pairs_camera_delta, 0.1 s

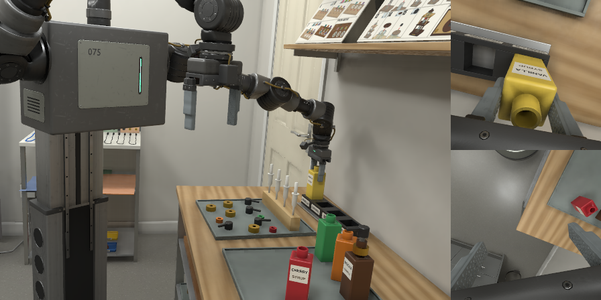R -26 -58 847, -7 97 22, 68 -12 73, 110. L 371 108 1725, -7 97 22, -26 -23 94, 54. Base. Camera 598, 7 -97 -22

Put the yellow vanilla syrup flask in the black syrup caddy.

R: position x=+0 y=+0 z=+0 | L: position x=-1 y=+23 z=+5 rotation rx=+0.1 ry=+0.1 rz=-0.1 grip=-10 | base forward=+0 left=+0 turn_left=+0.0
